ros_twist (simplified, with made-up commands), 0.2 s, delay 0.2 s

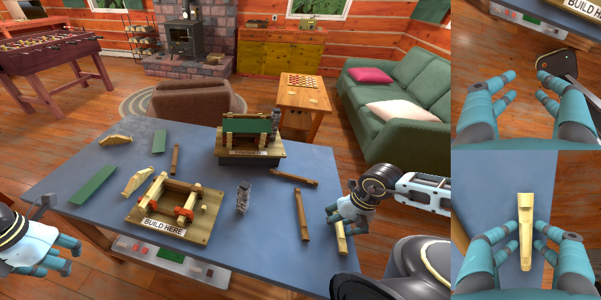R 229 -466 18, 0 0 -100, -64 -77 0, 25, tips 19 -20 130, 19 21 131, -19 21 131, -19 -21 131. L 381 243 140, 0 0 -100, -37 -93 0, 31, tips 18 24 131, 19 -23 131, -19 -24 131, -19 24 131. Base. Head -23 42. Camera 129 -33 571, 68 -29 -67, -39 -92 0

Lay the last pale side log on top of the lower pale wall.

right_twist: {linear: {x: 0.000, y: 0.000, z: 0.000}, angular: {x: 0.00, y: 0.00, z: 0.00}}
right_gripper: {position: 0.020}
right_thumb: {thumb_x: 0.000, thumb_y: -0.002, thumb_z: 0.001}
right_index: {index_x: 0.000, index_y: -0.003, index_z: -0.002}
right_middle: {middle_x: 0.000, middle_y: -0.016, middle_z: -0.002}
right_ring: {ring_x: 0.000, ring_y: 0.013, ring_z: -0.002}
left_twist: {linear: {x: 0.000, y: 0.000, z: 0.000}, angular: {x: 0.00, y: 0.00, z: 0.00}}
left_gripper: {position: 0.031}
left_thumb: {thumb_x: 0.000, thumb_y: 0.000, thumb_z: 0.000}
left_index: {index_x: 0.000, index_y: 0.000, index_z: 0.000}
left_middle: {middle_x: 0.000, middle_y: 0.000, middle_z: 0.000}
left_ring: {ring_x: 0.000, ring_y: 0.000, ring_z: 0.000}
cmd_vel: {linear: {x: 0.000, y: 0.000}, angular: {z: 0.00}}
head: {pan: 0.00, tilt: 0.00}
